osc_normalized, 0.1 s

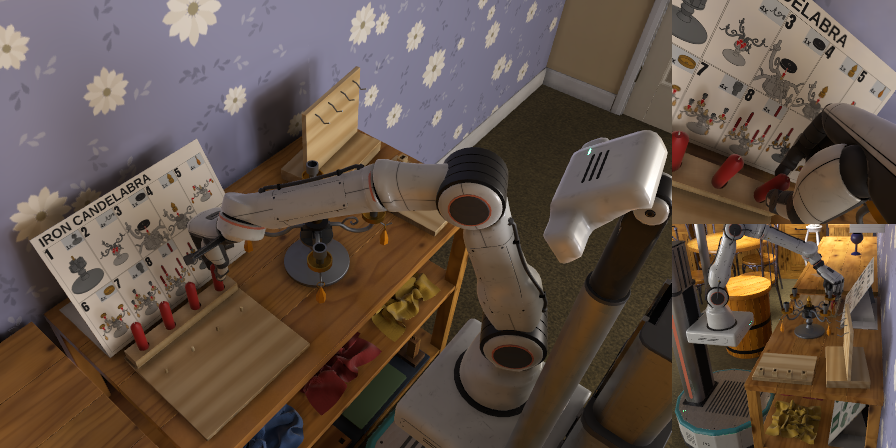R 656 225 104, 0 0 -100, 98 -21 0, 5, tips 21 46 177, 23 83 178, 9 62 93, -14 58 82, -31 58 75. Base. Camera -103 727 1154, 44 -53 -72, -76 -65 1

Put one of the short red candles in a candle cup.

[-0.002, -0.001, 0.083, 0.000, 0.000, 0.000, 1.00, 0.000, 0.000, 0.000, 0.000, 0.000, 0.000, 0.000, 0.000, 0.000, 0.001, 0.006, -0.006, -0.002, 0.004, -0.006, 0.000, 0.000, 0.000]
